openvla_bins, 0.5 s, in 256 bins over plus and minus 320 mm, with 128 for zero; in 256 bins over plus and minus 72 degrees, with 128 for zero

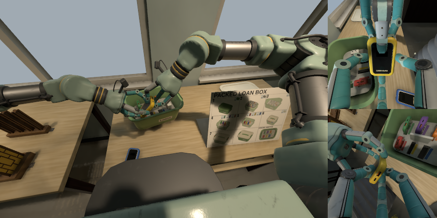R -40 -26 455, -56 61 56, 81 26 52, 11, tips 0 -27 147, 7 3 148, -6 2 148. L -87 0 473, 81 28 52, 42 34 -84, 63, tips 0 40 146, 35 -21 146, -32 -19 146. Base. Head -9 49. Camera 1394, 0 -66 -76

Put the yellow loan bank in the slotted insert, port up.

128 128 128 128 128 128 59 128 139 122 116 121 115 140 121 115 127 128 128 128 128 128 111 128 133 129 135 123 130 122 125 130 128 128 128 128 128
